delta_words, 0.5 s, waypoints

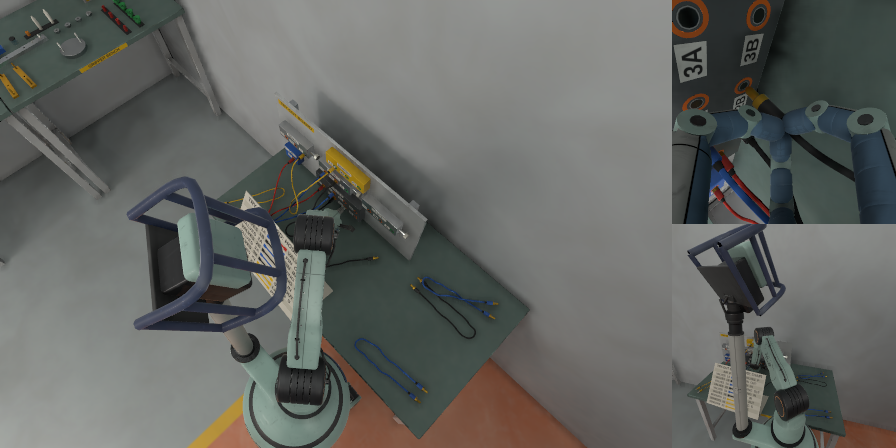R -32 1461 727, 21 77 61, -70 56 -46, 2, tips 0 -8 130, 9 2 134, -8 2 134. Base. Camera 2278, -2 90 43, 100 2 0

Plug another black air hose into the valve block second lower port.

R right 8 up 1 away 9 tipaway 1 cw 1 tipright 1 close 2t500504498i486495490m515494489 B500500500
